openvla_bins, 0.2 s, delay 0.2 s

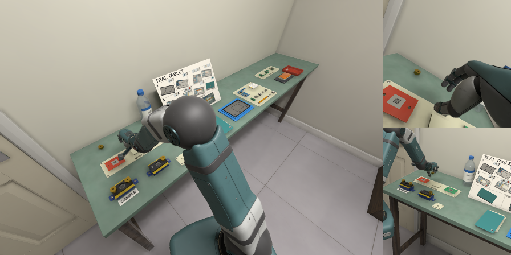R -334 84 764, -38 52 76, -55 -79 27, 36, tips 15 21 125, 24 72 125, 6 72 125. Base. Camera 693, 0 -71 -70

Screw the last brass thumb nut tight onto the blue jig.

93 126 139 130 128 111 94 128 128 128 128 128 128 128 128 128 128 128 128
